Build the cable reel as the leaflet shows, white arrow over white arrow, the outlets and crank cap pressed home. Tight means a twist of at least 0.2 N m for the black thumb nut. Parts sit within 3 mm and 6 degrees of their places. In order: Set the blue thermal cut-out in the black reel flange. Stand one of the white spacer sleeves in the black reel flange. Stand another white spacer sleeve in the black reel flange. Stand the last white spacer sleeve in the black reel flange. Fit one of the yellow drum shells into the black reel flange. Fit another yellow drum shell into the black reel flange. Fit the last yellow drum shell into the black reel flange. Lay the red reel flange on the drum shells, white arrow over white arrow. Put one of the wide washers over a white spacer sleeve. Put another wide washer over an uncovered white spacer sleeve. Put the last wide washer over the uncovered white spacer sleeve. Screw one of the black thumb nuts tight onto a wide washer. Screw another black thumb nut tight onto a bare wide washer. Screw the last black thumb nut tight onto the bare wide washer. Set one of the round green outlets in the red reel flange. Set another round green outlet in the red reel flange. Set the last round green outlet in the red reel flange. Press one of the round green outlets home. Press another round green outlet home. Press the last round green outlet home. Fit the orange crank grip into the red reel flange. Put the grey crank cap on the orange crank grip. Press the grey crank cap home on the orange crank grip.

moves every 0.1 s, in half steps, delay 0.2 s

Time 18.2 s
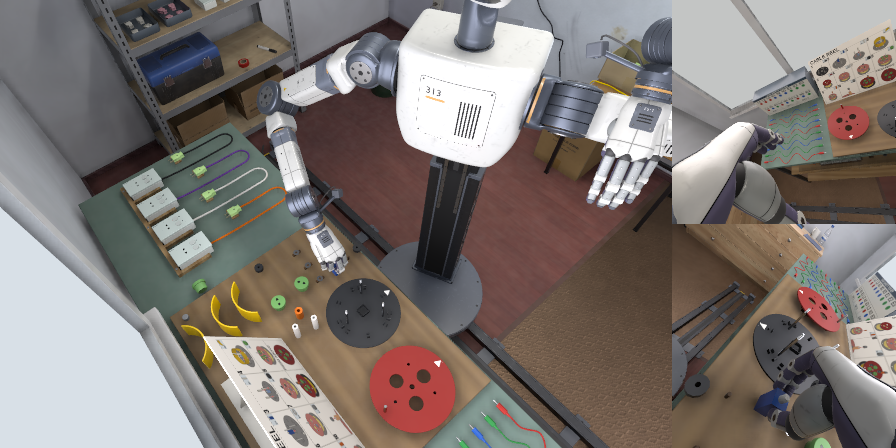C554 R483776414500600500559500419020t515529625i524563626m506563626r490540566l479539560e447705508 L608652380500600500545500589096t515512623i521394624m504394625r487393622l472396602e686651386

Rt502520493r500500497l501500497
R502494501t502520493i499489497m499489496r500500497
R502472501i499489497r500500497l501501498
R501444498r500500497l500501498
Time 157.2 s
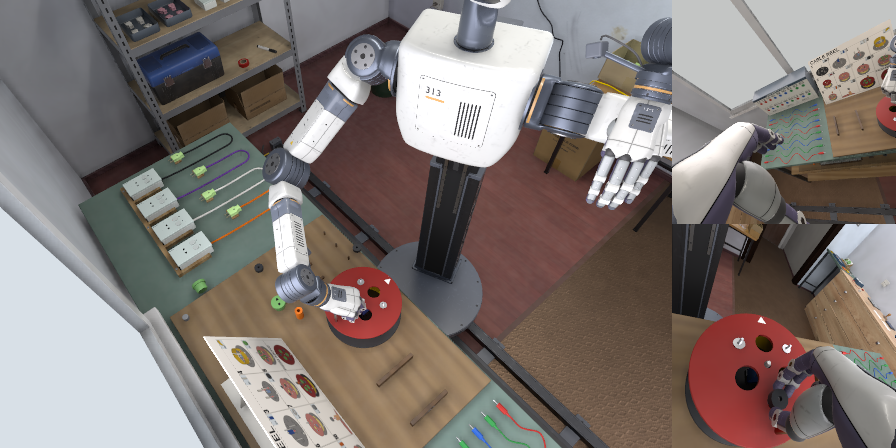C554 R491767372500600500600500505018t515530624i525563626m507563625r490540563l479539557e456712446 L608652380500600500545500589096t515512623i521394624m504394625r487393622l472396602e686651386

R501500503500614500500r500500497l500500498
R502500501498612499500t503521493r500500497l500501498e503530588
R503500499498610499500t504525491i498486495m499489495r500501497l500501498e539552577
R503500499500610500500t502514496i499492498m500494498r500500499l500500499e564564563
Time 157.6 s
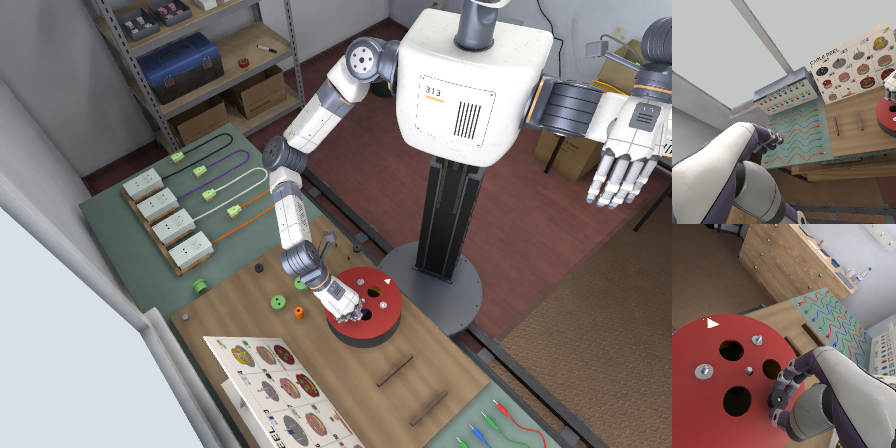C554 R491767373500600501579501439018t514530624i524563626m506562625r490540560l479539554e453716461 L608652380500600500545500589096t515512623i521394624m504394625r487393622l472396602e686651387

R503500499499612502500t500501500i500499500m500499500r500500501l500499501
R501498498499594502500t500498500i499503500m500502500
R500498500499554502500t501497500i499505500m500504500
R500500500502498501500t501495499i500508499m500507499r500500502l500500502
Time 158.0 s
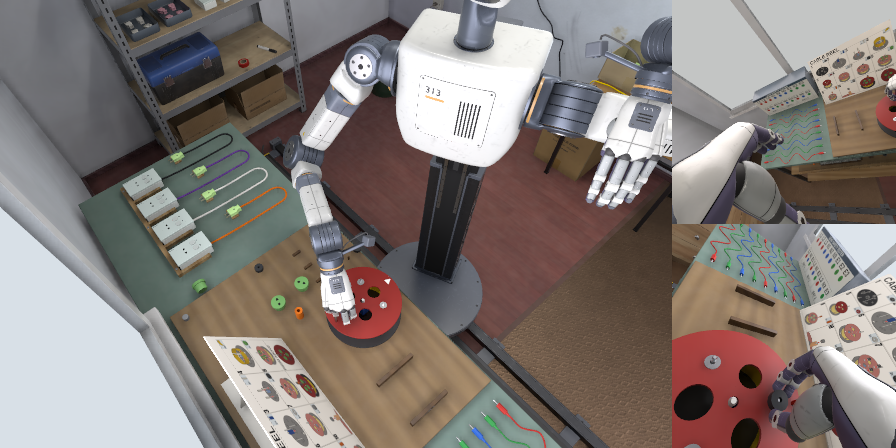C554 R491767373501600500512500401020t513527625i525563626m506563626r490540559l479539553e464727475 L608652380500600500545500589096t515512623i521394624m504394625r487393622l472396602e686651386

R500504500502440501500t501496500i500506500m500506500r500501503l500500503
R498504499500402500500t501498500i500503500m500503500r500500504l501500503e423444472
R496502500500388500500t501500500r500501503l501500503
R498500499500386500500t500501500i500499500r500500502
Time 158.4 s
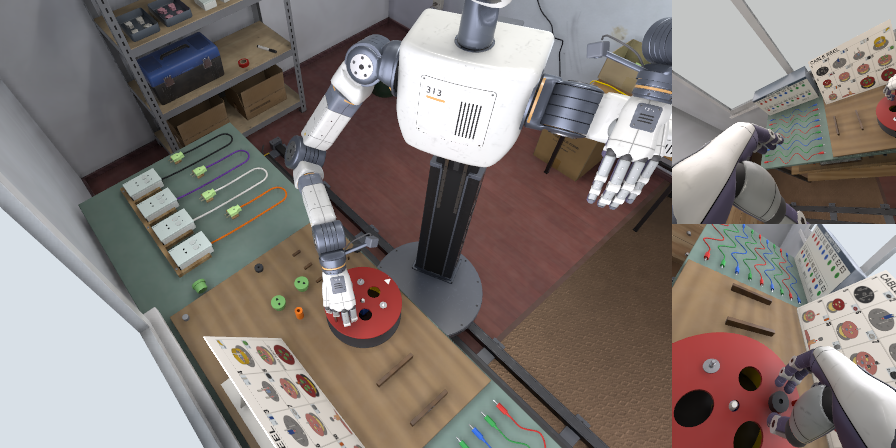C554 R491767373500600501526501404033t514523624i524571626m506570625r490540562l478539556e465728475 L608652380500600500545500589096t515512623i521394624m504394625r487393622l472396602e686651386

R500498500500386500500t500501500r500500502l500500502e480464423
R503498499501384498500t500505500i500494500m500495500r500500502
R503498499501384498500t500505500l500500501
R501498498501404498500t500505500i500494500m500495500
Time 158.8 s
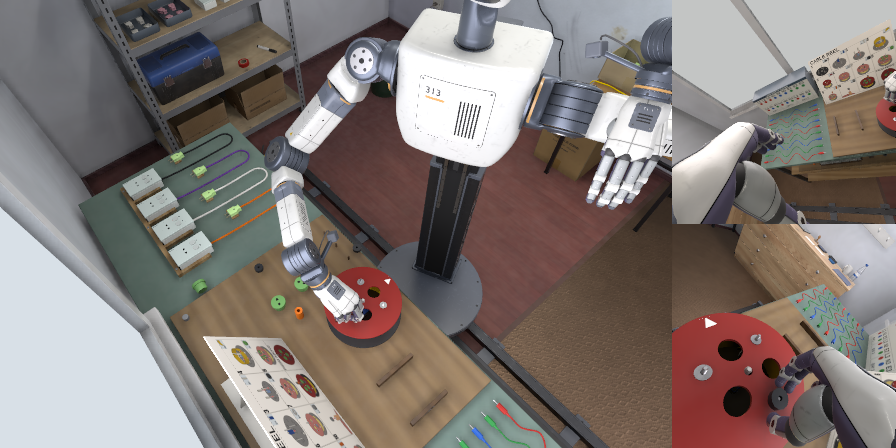C554 R491767373499600500588501453031t515523624i524570626m506570625r491540565l479539559e454717463 L608652380500600500545500589096t515512623i521394624m504394625r487393622l472396602e686651386

R500498500501446498500t500505500i500494500m500495500
R499500502501502498500t500499500i500499500m500495500
R499500502500560500500t500504499i499496499m500498499
R499502502500598500500t501516495i498491497m500494497r500500498l500501498
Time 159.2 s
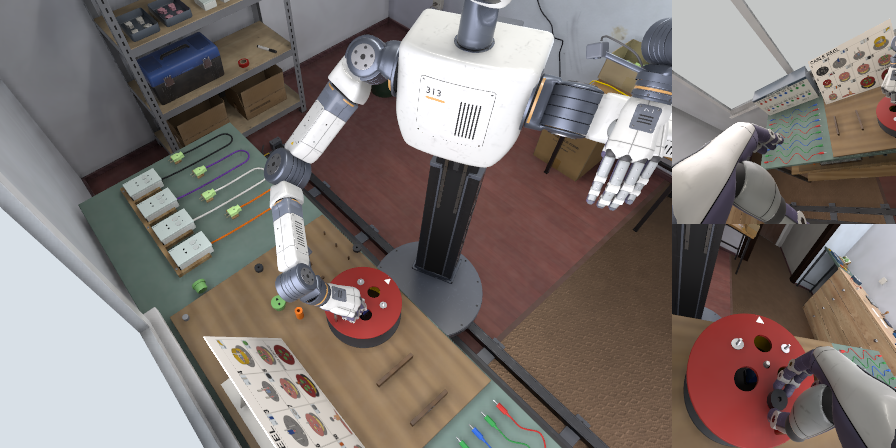C554 R491767372500600500600500505021t516528625i524564626m506564626r490541566l479539559e456713447 L608652380500600500545500589096t515512623i521394624m504394625r487393622l472396602e686651386

R499500502500612500500t502526491i498487495m499490495r500500497l501500497
R500500500500612500500t504528489i498485495m499487494l501500497
R500500500498612499500m499486494r499500497l501500498
R501498498497610501500t503516495i498491497m500492497r500500499
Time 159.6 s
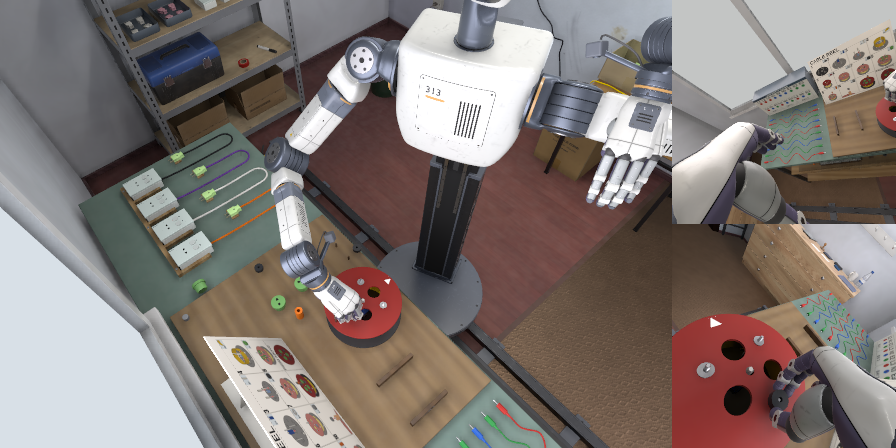C554 R491767373500600501580501440018t514530624i524562625m506563625r491541564l479539557e454717461 L608652380500600500545500589096t515512623i521394624m504394625r487393622l472396602e686651387

R501498498500610500500t501502500i499499500m500499500r500500501l500500501e567560543
R501498498500596500500t500498500i499502500m500503500
R501498498500558500500t500496500i499504500m500505500
R501500498499506502500t501496500i500505500m500505500
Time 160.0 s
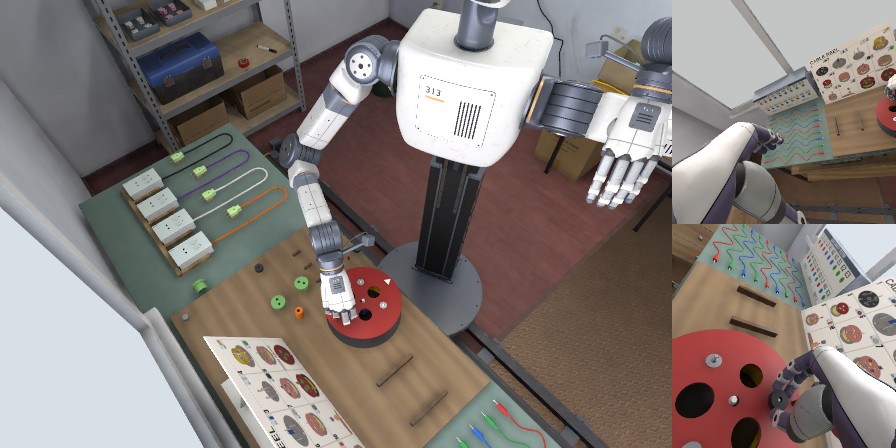C554 R491767373501600500514500401019t513529624i525563626m506564625r490540563l479539556e462726474 L608652380500600500545500589096t515512623i521394624m504394625r487393622l472396602e686651386

R500502500502444501500
R497502501502404501500i500504500
R496500500500392500500r500500502l500500501
R498500499499390497500i499501500m501501500l500500502e454450442
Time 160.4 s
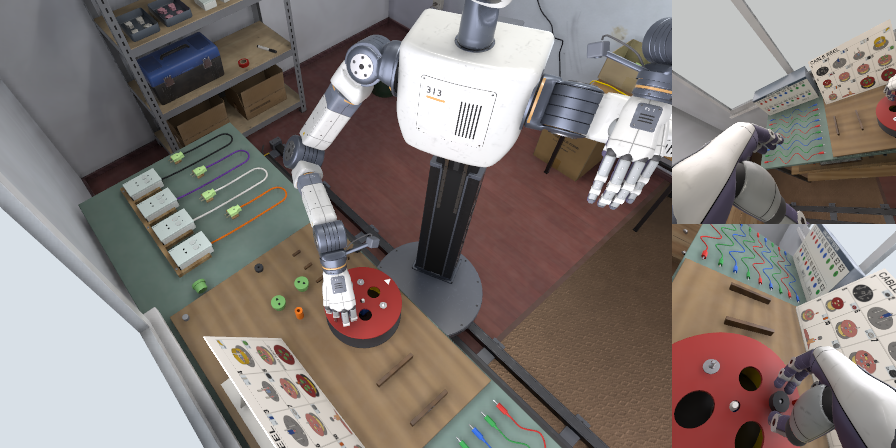C554 R491767373500600501524501403029t514525624i524568626m506569625r490540563l479539557e463727475 L608652380500600500545500589096t515512623i521394624m504394625r487393622l472396602e686651386

R500500500501388498500t501499500
R503498499501386498500t501505500i500494500m501495500r500500501l500500502
R503498499501386498500m500495500l500500501
R503498499499396497500i500493500m500495500
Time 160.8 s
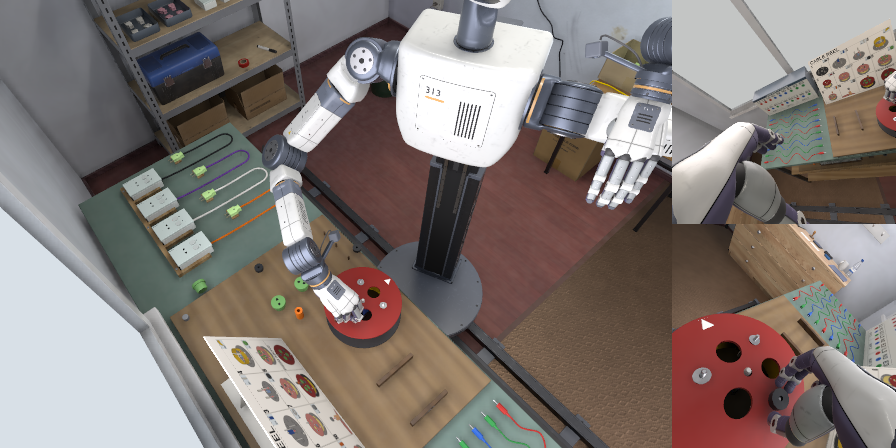C554 R491767373499600500586501450030t515524624i524570626m506570625r490540565l479539559e453716463 L608652380500600500545500589096t515512623i521394624m504394625r487393622l472396602e686651386

R501498498499438497500t500501500i500493500m500495500
R500498500501490498500i500497499m500499500
R499500502502550501500t500512497i499493497m500496498r500500499l500500499
R499500502502592501500t501521493i498489496m499492496r500500497l501500497
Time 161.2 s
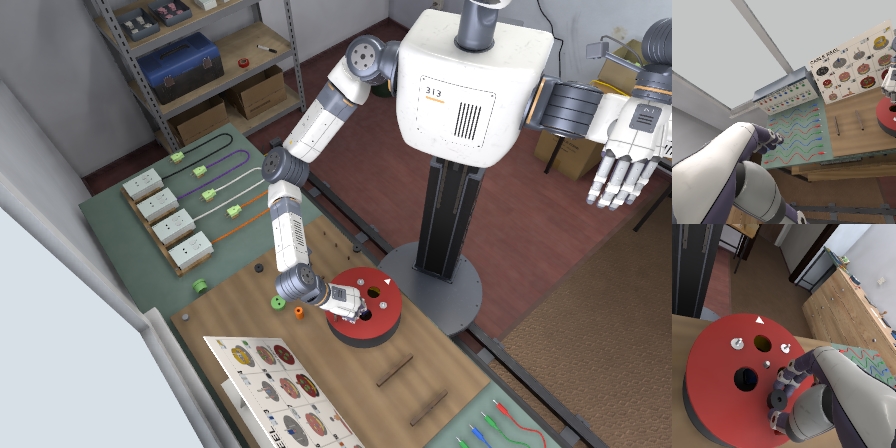C554 R491767372500600500600500505021t516528625i525564627m507563626r490540566l479539560e455712447 L608652380500600500545500589096t515512623i521394624m504394625r487393622l472396602e686651386

R499500502500610500500t502518495i498490497m499493497
R500498500498612499500t505519494i498489497m499492497r500500497l501501497
R503498499498612499500t506521493i497487496m500490496r500500497e528546582
R503498499498610499500t504515495i498490497m500493497r500500498l500500499e556562569
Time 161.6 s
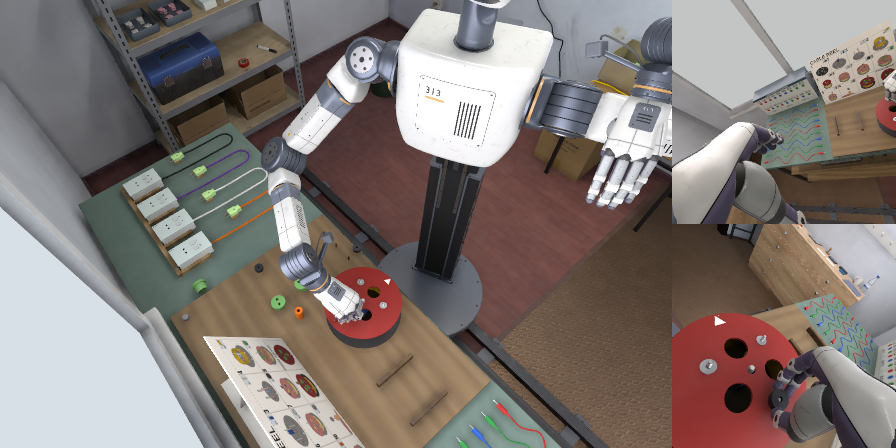C554 R491767373499600501583501444018t513531624i525564626m506563625r491540563l479539557e453715460 L608652380500600500545500589096t515512623i521394624m504394625r487393622l472396602e686651386

R503498499500614500500t500505499i500497499m500499499r500500501l500499501
R503498499499604502500t499499500i500502500m500502500
R501498498497568501500t500497500i500504500m500504500
R501498498499518502500t501495500i500507500m500505500r500500501
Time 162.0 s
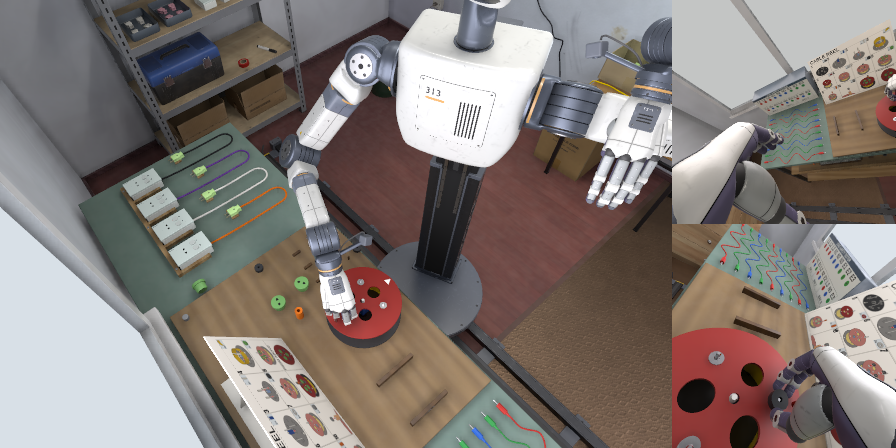C554 R491767373501600501518501402019t512529624i525564626m506563625r491540562l479539556e461726474 L608652380500600500545500589096t515512623i521394624m504394625r487393622l472396602e686651386

R501500498502456501500t503495500i500505500m500505500r500500502l500500502
R500502500502410501500t503496500e429448478
R496500500500392500500t502499500r499500502
R497500501498390499500l500500501
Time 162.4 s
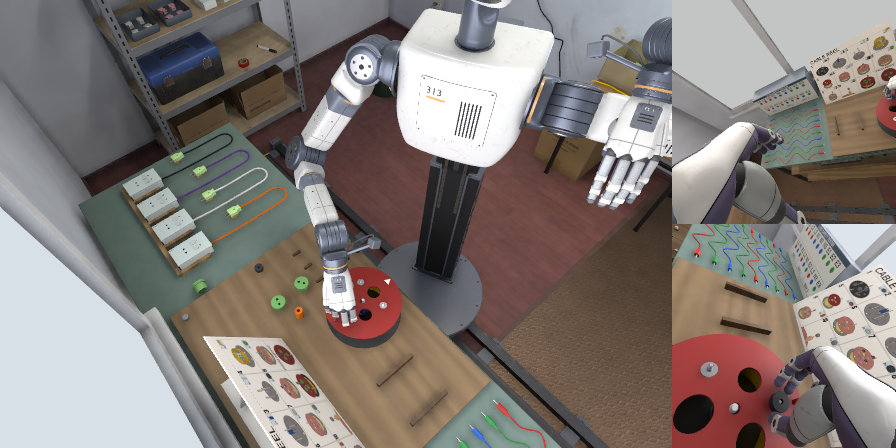C554 R491767373500600501520501402031t514524624i525570626m506569625r491540564l479539558e465728475 L608652380500600500545500589096t515512623i521394624m504394625r487393622l472396602e686651386

R498500499499390497500r500500501l500500501e470460431
R501498498501386498500t500504500i499493499m500496500r500500501
R503498499501384498500
R501498498501392498500t500504500i499494500m500496500
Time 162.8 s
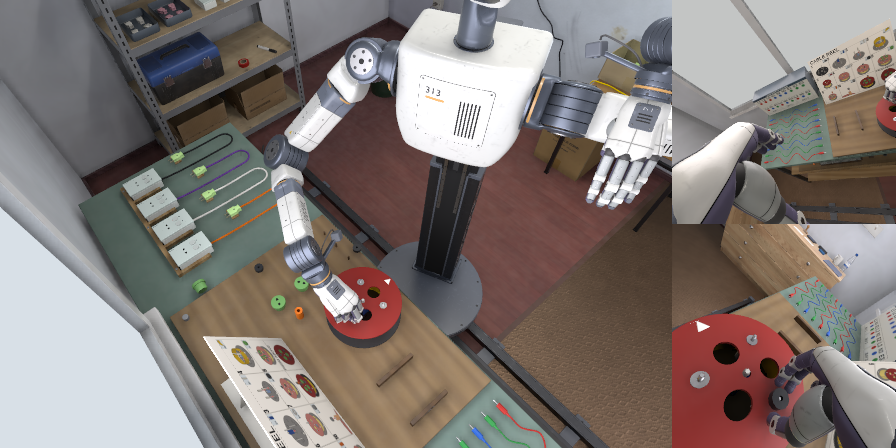C554 R491768373499600501584501446031t515524624i524570626m506570625r490540565l479539559e453717465 L608652380500600500545500589096t515512623i521394624m504394625r487393622l472396602e686651386

R501498498499428497500t500503500i500496500m500496500
R500498500501476498500t500500501i500501500m500496500
R501500503500538500500t500498500m500496500
R499500502500586500500m500498500
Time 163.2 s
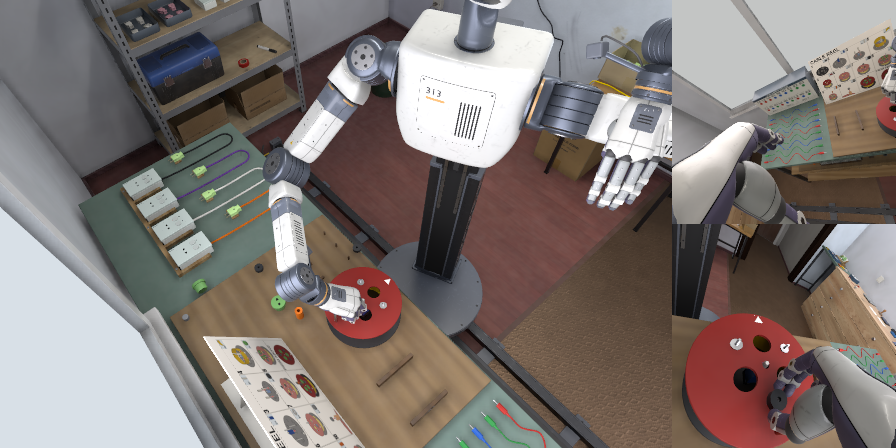C554 R491767372500600500600500505022t515527624i524564626m506564625r490540566l479539559e456712447 L608652380500600500545500589096t515512623i521394624m504394625r487393622l472396602e686651386

R498500503500610500500t501512497i499493498m500497498r500500499l500500499
R499500502500614500500t502523494i499488497m500491496r500500497l501500497
R500500500500612500500t503528490i498485496m499487494e521538582
R501500498498612499500t503521493i498488497m499489496e552558571
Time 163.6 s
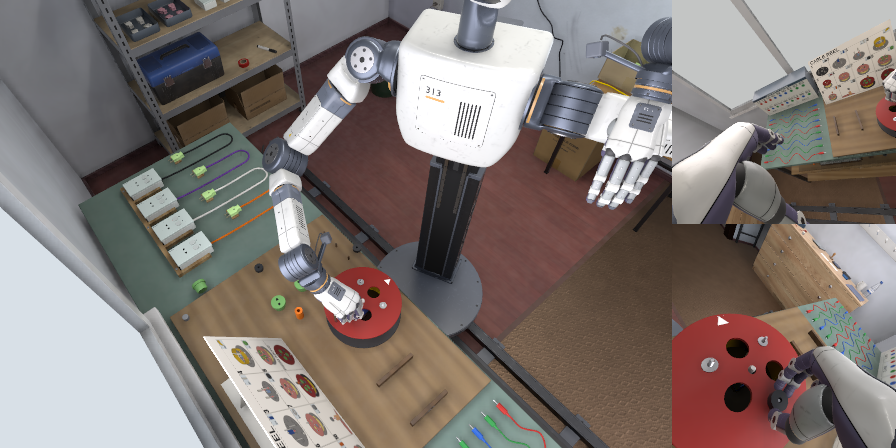C554 R491767373500600501585501448019t515529624i524564625m506563625r490540565l478539559e453716459 L608652380500600500545500589096t515512623i521394624m504394625r487393622l472396602e686651386

R501500498497614501500t501507498i499496499m500496499r500500501l500500501
R500498500499610502500t500498500i500502500m501502500r500500502
R500498500499576502500t500497500i500504500m501504500
Rt501496500i500505500m500504500l500500501
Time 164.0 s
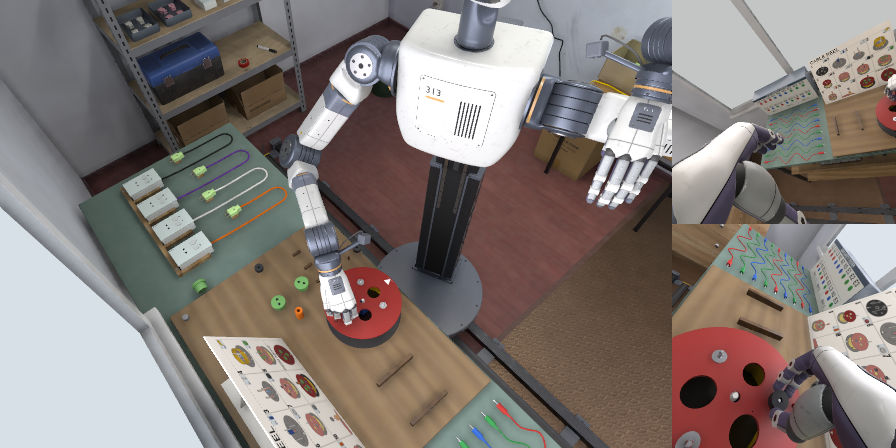C554 R491767373500600501522500402019t514529624i524563625m506563625r490540564l479539557e462726474 L608652380500600500545500589096t515512623i521394624m504394625r487393622l472396602e686651386

R498500499500468500500
R500502500500418500500t501499500m500503500e431454482
R496500500500394500500t500499500r500500501l500500501
R498500499501386498500i499501500e442444446
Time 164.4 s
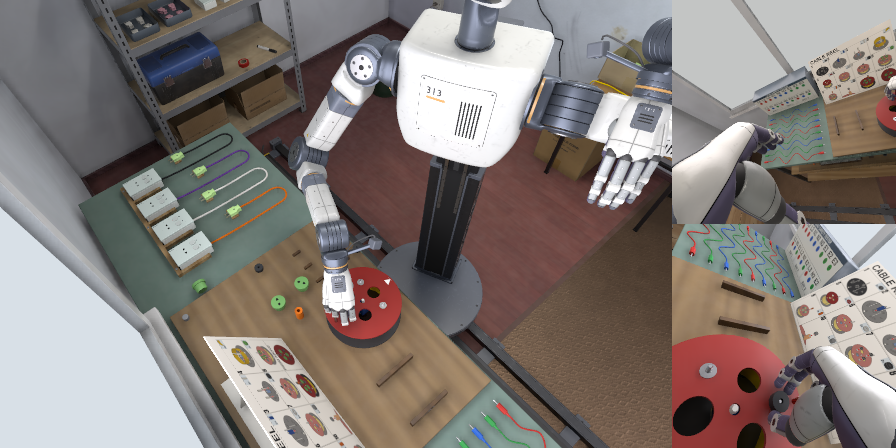C554 R491767373500600501517501401028t514525624i524568625m506568625r490540565l479539559e467729475 L608652380500600500545500589096t515512623i521394624m504394625r487393622l472396602e686651386

R499498497499384497500m500501500
R502498497499386497500t500504501i500495500m500495500
R501498498499386497500
R500498500501390498500t501504500i500494500m500495500
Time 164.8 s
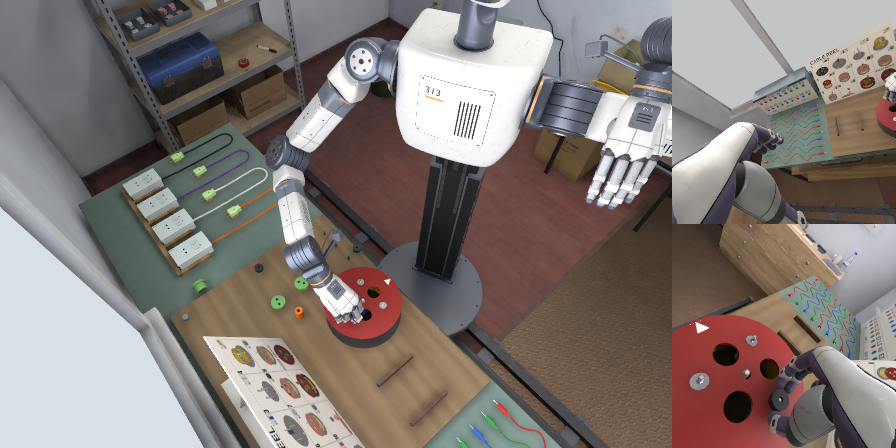C554 R491767373499600500584501445029t514525624i523569625m506569625r490540566l478539559e455718465 L608652380500600500545500589096t515512623i521394624m504394625r487393622l472396602e686651386

R500498500501426498500t500501500i500494500m500495500
R501498498500468500500i500499500m500497500
R500500500500492500500t501511497i499494498m500496498r500500499l501500499
R499500502t502522493i498490496m500493496r500500497l501501498
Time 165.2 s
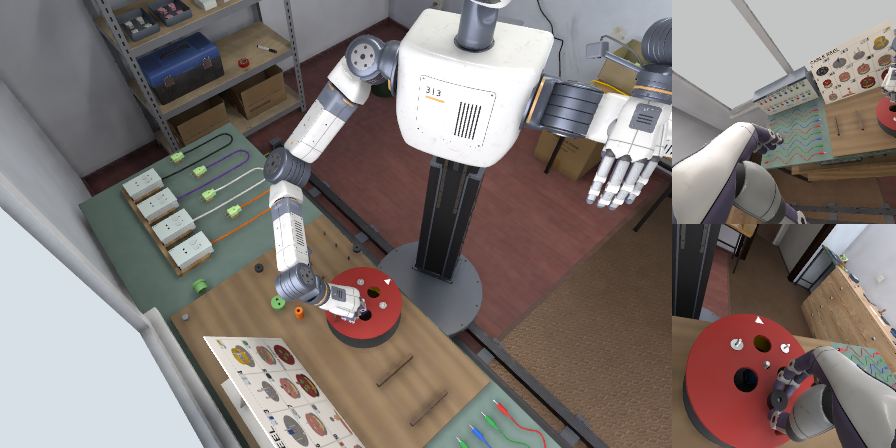C554 R491767372500600500600500506021t515527625i524564626m506563626r490540566l478539559e456713447 L608652380500600500545500589096t515512623i521394624m504394625r487393622l472396602e686651387

Rt502526491i498487495m500491495l501500497
Rt502520494i498489497m500493497r500500497l501500497
R502498501500504500500r500500497
R502498501500542500500r500500497l500500498
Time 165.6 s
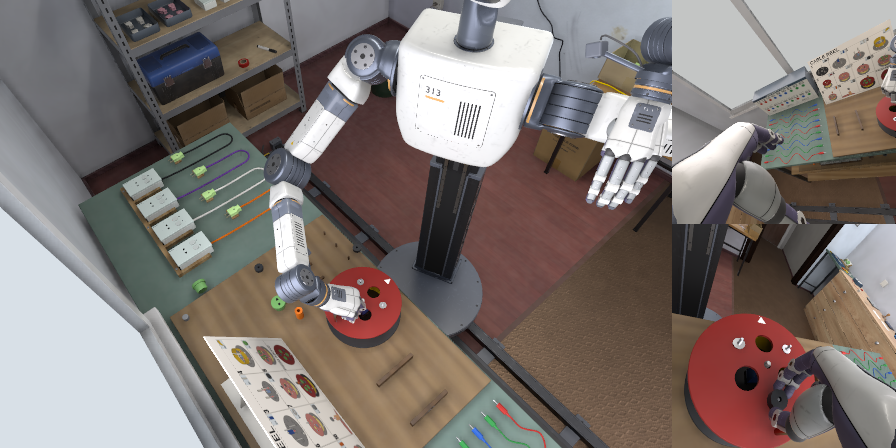C554 R491767372500600500600500507018t515530624i524563625m507562624r490540563l479539557e456712446 L608652380500600500545500589096t515512623i521394624m504394625r487393622l472396602e686651387

R500500500500584500500r500500497l500500498
R499500502500608500500
R499498502500614500500t504521493i499489496r500501497l500501498
R500500500500612500500t505523492i498488495m499491496e509532582
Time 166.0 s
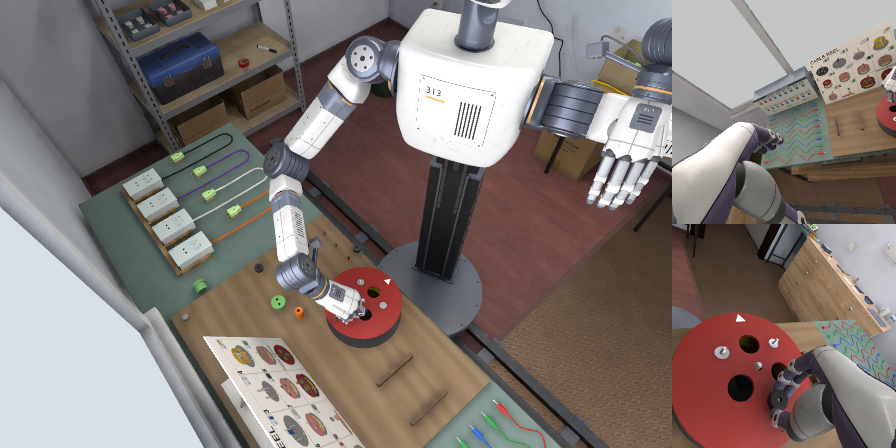C554 R491767372500600501595500468018t514530624i524563626m507562625r490540560l479539554e455715454 L608652380500600500545500589096t515512623i521394624m504394625r487393622l472396602e686651387

R503500499499612502500t505521493i498489496
R503498499499612502500t502509498i499496499m500496499r500500501
R503498499497610501500t500499500i500501500m500501500r500499501l500499501e582562536
R501498498497580501500t501497500i500503500m500503500
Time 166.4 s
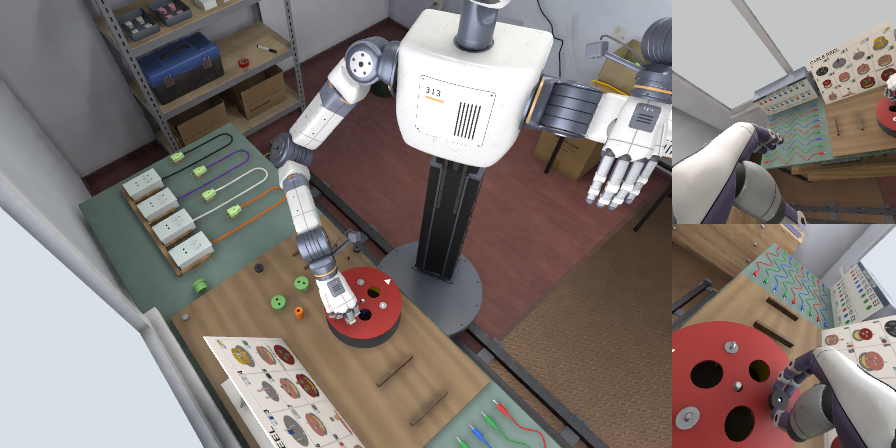C554 R491767373500600501541501409017t512530624i524562625m506562625r490541557l479540552e456721471 L608652380500600500545500589096t515512623i521394624m504394625r487393622l472396602e686651386

Rt503496500i500506501m500505500
R499500497502484501500t504495500i500507500m500506500r500500503l500500502
R498502499502442501500t504496500m500504500l500500503
R496502500500420500500t502499500i500502500r500500503
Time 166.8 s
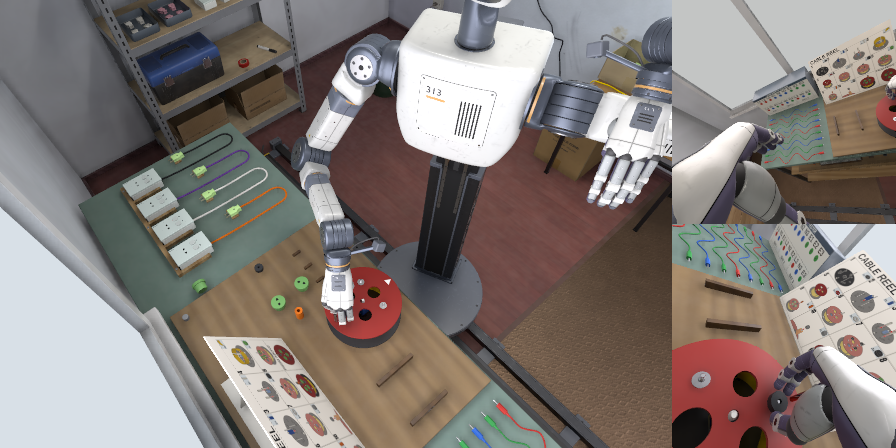C554 R492767373501600499499499400027t512525624i524567626m507567625r491540559l478539553e468730476 L608652380500600500545500589096t515512623i521394624m504394625r487393622l472396602e686651386

R497502501500416500500r500500502
R499502502500434500500r500500502l501500502
R500504500500454500500r500500502
R502506501500448500500r500500502
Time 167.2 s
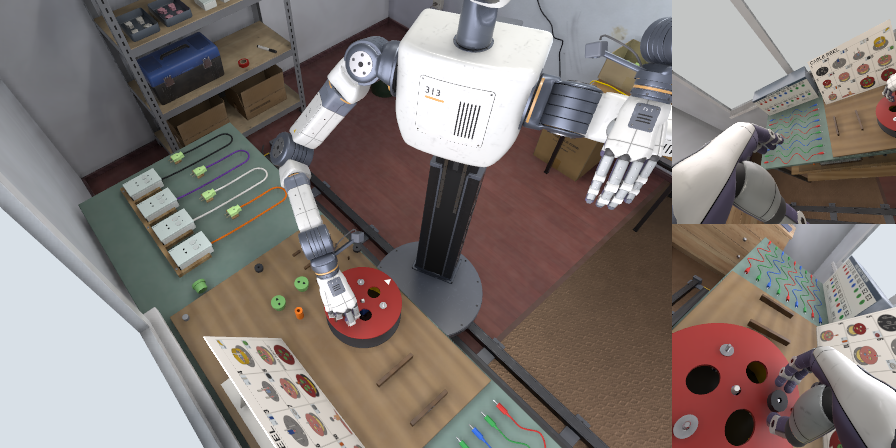C554 R491767372500600500550500413032t515523624i524570626m507570625r491540562l478539556e457722472 L608652380500600500545500589096t515512623i521394624m504394625r487393622l472396602e686651387

R500502500500428500500l500500502
R498500499501416498500r499500502
R499500497501412498500t500503500i500495499m500497500r499501502
R501500498500412500500t500505500i500493499m500495500
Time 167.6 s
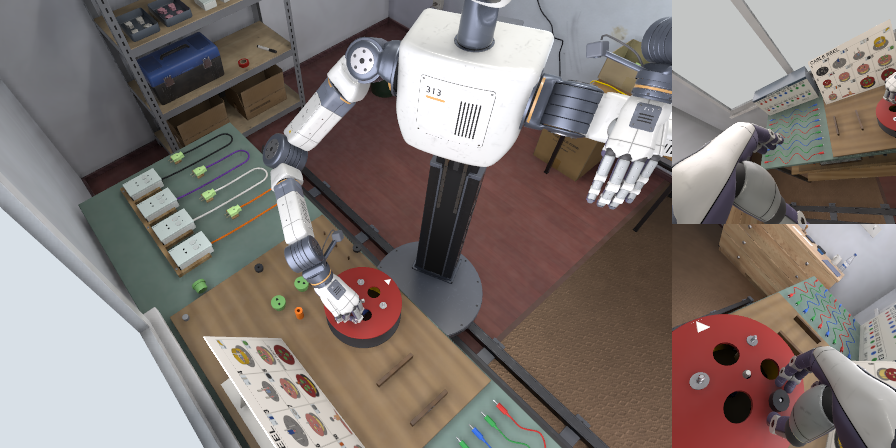C554 R491768373500600500582500443032t515524624i524570626m507570625r491540565l479539559e453717465 L608652380500600500545500589096t515512623i521394624m504394625r487393622l472396602e686651386

R501500498500414500500i500494500
R500498500500438500500t500504500i500496500m500495500
R500498500500470500500t500499500i500501500m500495500
Rm500495500
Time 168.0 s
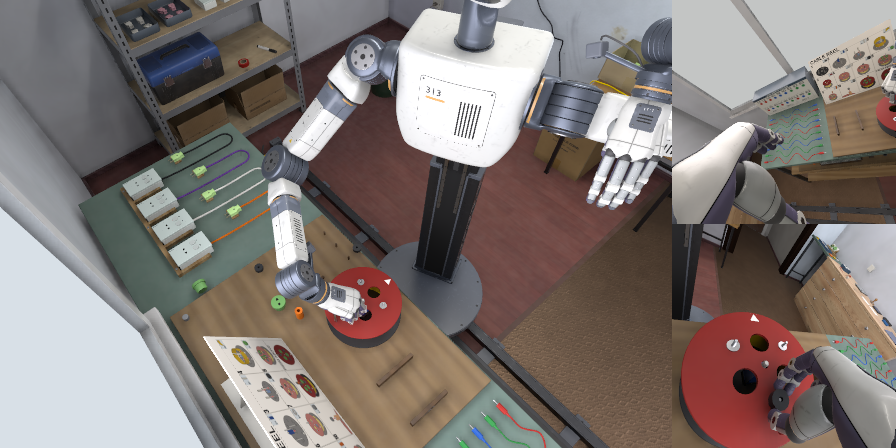C554 R491768372500600500600500501023t515527624i524564625m507565625r490540566l479539559e455712449 L608652380500600500545500589096t515512623i521394624m504394625r487393622l472396602e686651386

Rt500509498i499495499m499497499r500500499
Rt501520495i498490498m499494497r500500497l500500497
Rt501515496i499492498m500495497l501500497
Rt501516496m500493497r500500497
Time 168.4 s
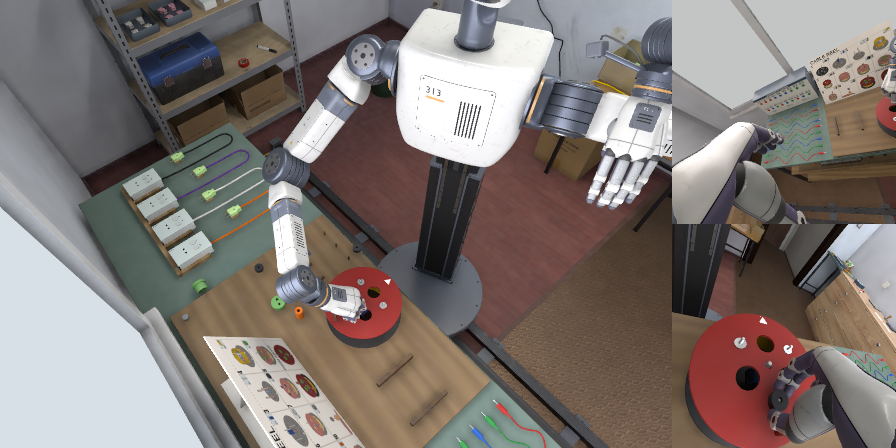C554 R491768373500600500600500508020t516528624i524563625m506563626r490540566l479539559e456711446 L608652380500600500545500589096t515512623i521394624m504394625r487393622l472396602e686651386

R500504500500512500500t501519494i499490497m500491496r500500497l501501498
R500510500500530500500l501501498
R500510500500552500500t501521493i498490497m499490496r500500497l500500498
R500508500500570500500t503524491i497489496m499489495l500500498
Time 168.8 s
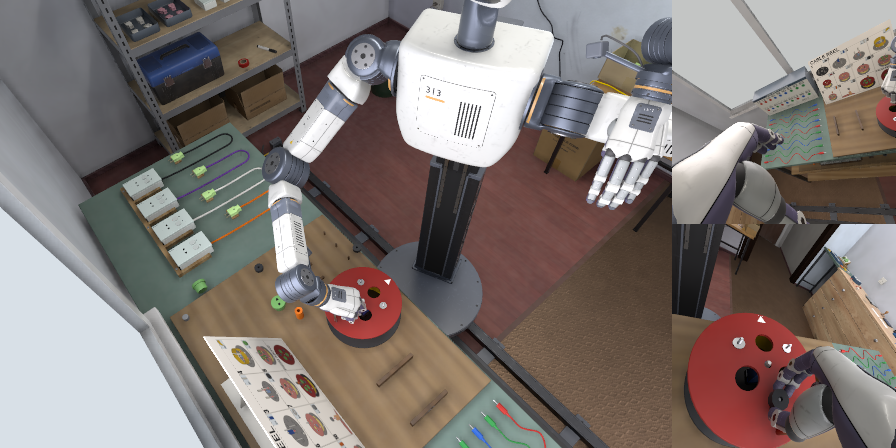C554 R491768372500600500600500502018t515529624i524562625m506563625r490540562l479540556e455712446 L608652380500600500545500589096t515512623i521394624m504394625r487393622l472396602e686651386

R500508500500580500500t505526490i497488496m499488495r500501497l500500498
R498508499500584500500t507526490r500501497l500501498
R499508497500584500500t508526491l500501498
R499508497500582500500i497488496r500501498
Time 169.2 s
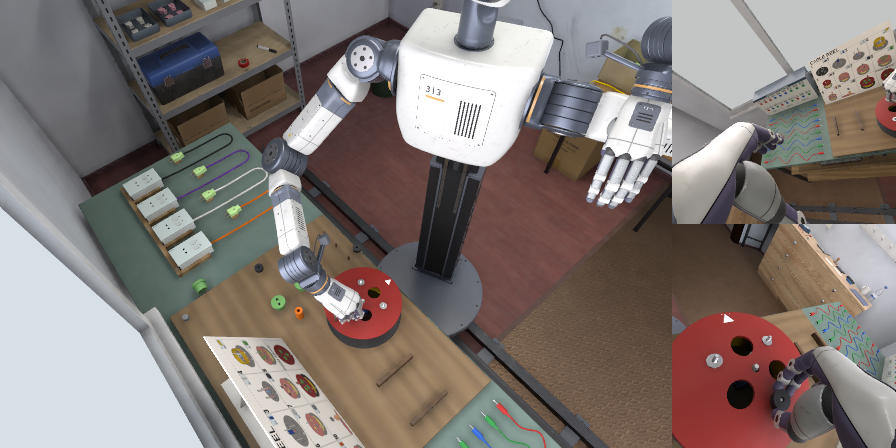C554 R491768373500600500589500454016t511531623i524561625m505563625r490541559l479540553e453715458 L608652380500600500545500589096t515512623i521394624m504394625r487393622l472396602e686651387

R498506499500558500500
Rt510526490r500501499l500501499
hold
Rt513526490m500487494r500502499
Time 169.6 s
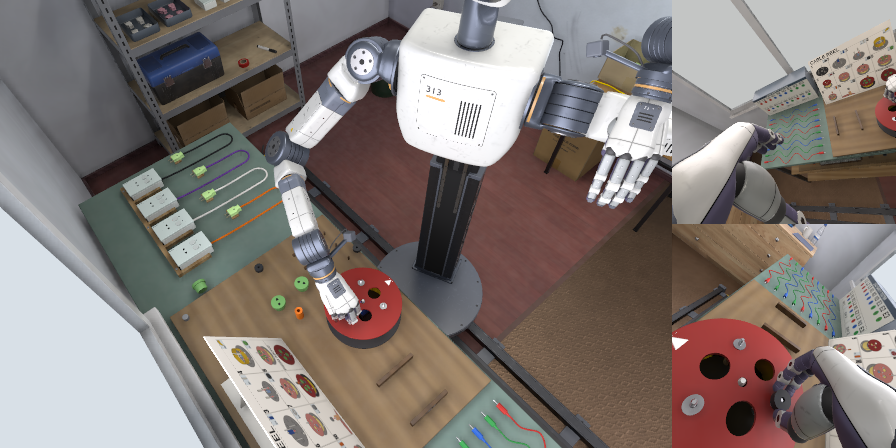C554 R491768373501600500558500419016t509531623i524561625m505563625r490542556l478541551e454718469 L608652380500600500545500589096t515512623i521394624m504394625r487393622l472396602e686651387

hold
R498506499t512522492i498490496m500489495
R500504500500498500500t505509498i499496499m500495499r500499500
R500500500500494500500t499499500i500501500m500501500
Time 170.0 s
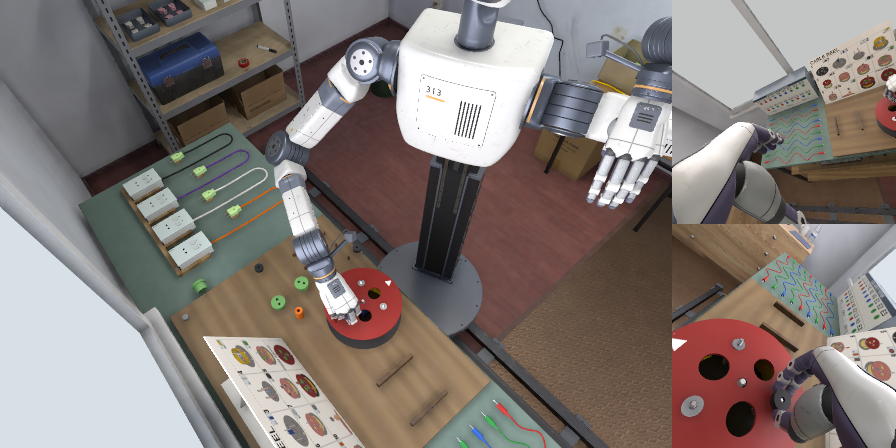C554 R491768373500600500558500418016t510531623i524561625m505563625r490543556l478542551e454719469 L608652380500600500545500589096t515512623i521394624m504394625r487393622l472396602e686651386

R500498500500490500500t499498500i500503500m500503500
R500498500500488500500t500496500i500505500m500504500
R500500500500466500500t503494500i499507500m500506500r500499502l500499503
R502500501502438501500t504495500i499506500m501504500r500498506
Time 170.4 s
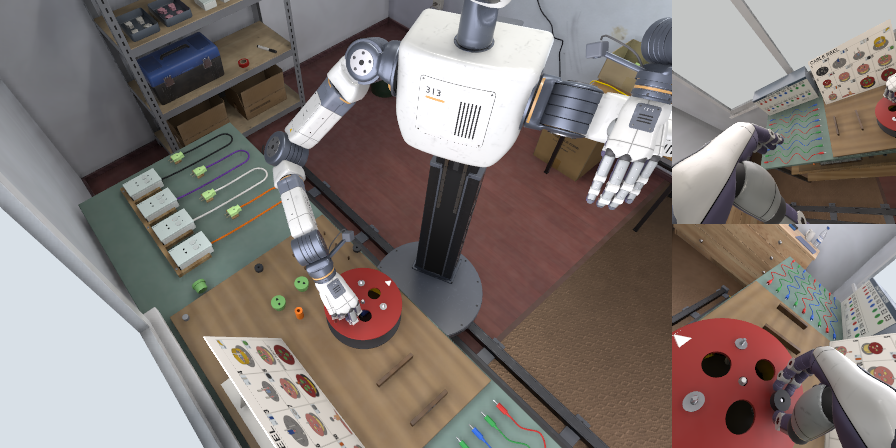C554 R491768373501600500562500422021t509528624i525563625m505565625r490542556l478542551e453718469 L608652380500600500545500589096t515512623i521394624m504394625r487393622l472396602e686651386

R500500500500420500500t504498501r500499505l501498506
R499500497500416500500t503500501l501499503
R499500497500414500500r500500502l501498503
R500498500500416500500r500500502l501499503
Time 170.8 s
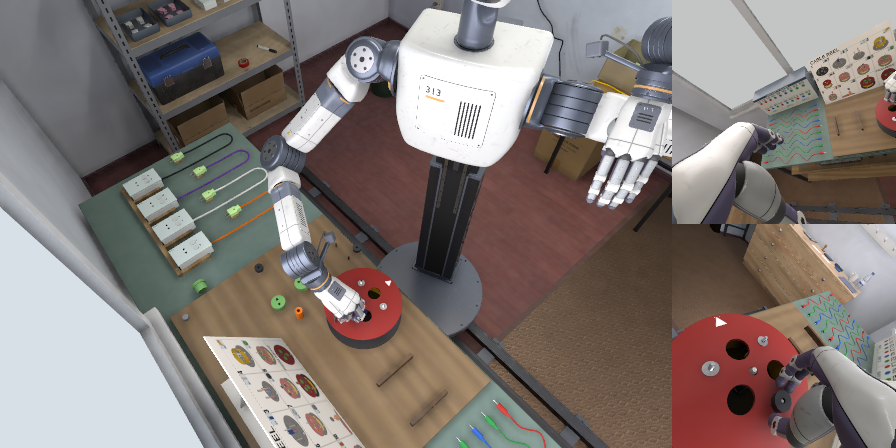C554 R491768373500600500590500457032t513523624i524570625m506570625r490541561l478540556e452715461 L608652380500600500545500589096t515512623i521394624m504394625r487393622l472396602e686651386

R498498499500442500500
R498500496500474500500t501505500i500498501m500497500r500500504l500500502
R497502498500492500500t501506500i500497501m500495500
R498500499500496500500t500506500i500496500m500495500
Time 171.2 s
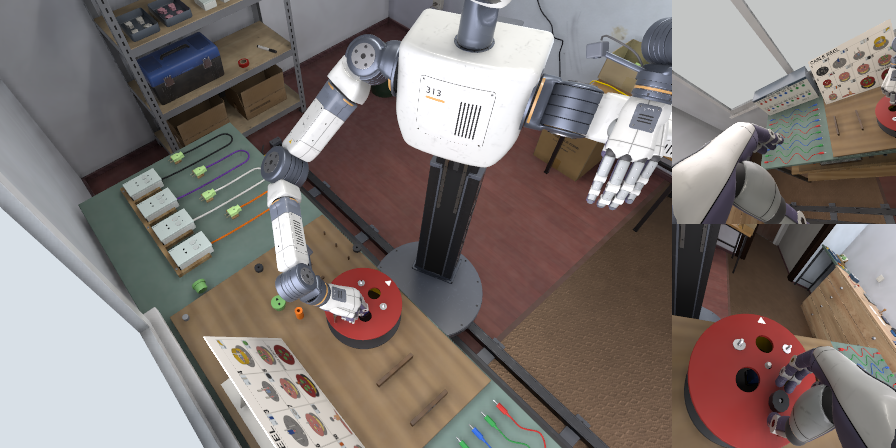C554 R491768372500600500600500505031t514524625i524570625m506570625r490541563l479539559e455711447 L608652380500600500545500589096t515512623i521394624m504394625r487393622l472396602e686651386

Rt500505500i500494500m500495500
Rt500500499i500494500m501500500
Ri500494500
Rt501512497i499496498m500494498r500500499
